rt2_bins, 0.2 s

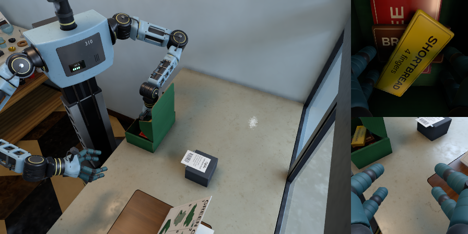R 488 -196 193, 23 84 -50, 97 -26 0, 64, tips 19 -40 131, 19 40 131, -19 40 131, -19 -40 131. L 356 165 53, -1 3 -100, -93 -36 0, 86, tips 19 52 131, 19 -51 132, -19 -52 131, -19 52 131. Base. Camera 1074 -334 1024, -50 46 -73, 67 74 0

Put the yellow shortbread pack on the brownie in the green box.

0 128 128 128 128 128 128 109 128 128 128 128 128 128 128 128 128 128 128 128 128 128 128 127 128 128 57 128 128 128 128 128 128 128 128 128 128 128 128 128 128 128
